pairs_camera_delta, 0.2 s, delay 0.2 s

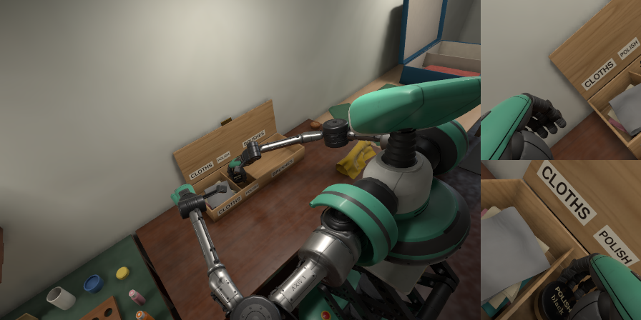R -9 87 1181, 14 74 65, -81 -29 51, 51, tips 15 16 124, 21 82 125, 5 82 125, -12 77 122, -28 78 109. L -173 156 884, 0 56 83, 52 71 -48, 49, tips 15 -14 124, 21 -79 125, 4 -79 125, -13 -79 121, -28 -82 109. Base. Camera 1692, -15 -75 -65

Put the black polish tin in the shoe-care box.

R: position x=+5 y=+17 z=+15 grip=-15 thumb thumb_x=+1 thumb_y=+17 thumb_z=-3 index index_x=-1 index_y=-12 index_z=-1 middle middle_x=+0 middle_y=-5 middle_z=-1 ring ring_x=+0 ring_y=+0 ring_z=+0 little little_x=+0 little_y=+0 little_z=+0 | L: position x=+0 y=+0 z=+0 thumb thumb_x=+0 thumb_y=+0 thumb_z=+0 index index_x=+0 index_y=+0 index_z=+0 middle middle_x=+0 middle_y=+0 middle_z=+0 ring ring_x=+0 ring_y=+0 ring_z=+0 little little_x=+0 little_y=+0 little_z=+0 | base forward=+0 left=+0 turn_left=+0.0
